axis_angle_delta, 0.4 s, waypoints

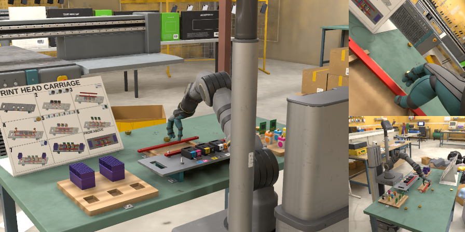R 629 -153 862, 0 0 -100, 100 0 0, 32, tips 12 17 104, 20 62 106, 5 62 106. Base. Camera -715 790 1390, 79 -55 -26, -57 -82 -1

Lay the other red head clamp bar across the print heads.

position: 0.0 -0.1 -0.5; rotation: -0.26 -0.96 -0.12 0.1; gripper: 3.1; thumb: 0.0 0.1 0.0; index: 0.0 -0.2 0.0; middle: 0.0 -0.2 0.0
